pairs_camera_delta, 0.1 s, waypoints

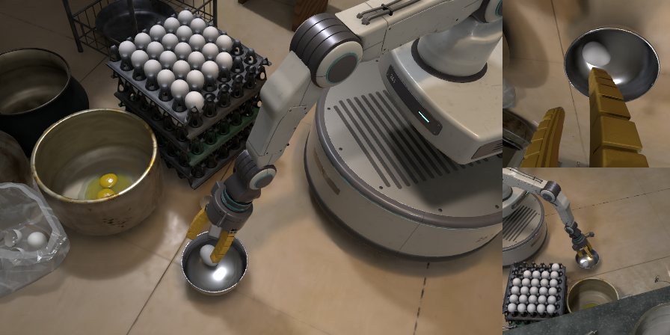R -97 170 966, -43 69 58, 90 39 21, 61. Camera 1012, 6 -60 -80

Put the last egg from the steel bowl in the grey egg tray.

position x=+1 y=+8 z=+14 rotation rx=-4.6 ry=+7.8 rz=+6.2 grip=-1
